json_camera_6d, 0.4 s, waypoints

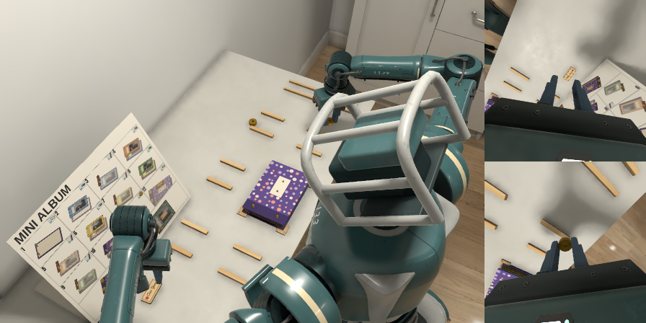R 261 -125 1496, 1 63 78, 94 -27 21, 24. L -195 243 1051, 1 64 77, -100 -3 3, 30. Base. Camera 1149, 0 -63 -77
{"right": {"position": [0.261, -0.125, 1.496], "rotation": [-0.347, -0.728, 0.591, 0.938, -0.273, 0.214], "gripper": 0.024}, "left": {"position": [-0.195, 0.243, 1.051], "rotation": [-0.043, 0.767, -0.640, -0.999, -0.027, 0.035], "gripper": 0.030}, "base": [0.000, 0.000, 0.000]}

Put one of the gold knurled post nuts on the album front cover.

{"right": {"position": [0.192, -0.068, 1.439], "rotation": [-0.724, -0.530, 0.442, 0.690, -0.561, 0.457], "gripper": 0.000}, "left": {"position": [-0.195, 0.242, 1.051], "rotation": [-0.043, 0.768, -0.639, -0.999, -0.027, 0.035], "gripper": 0.030}, "base": [0.000, 0.000, 0.000]}
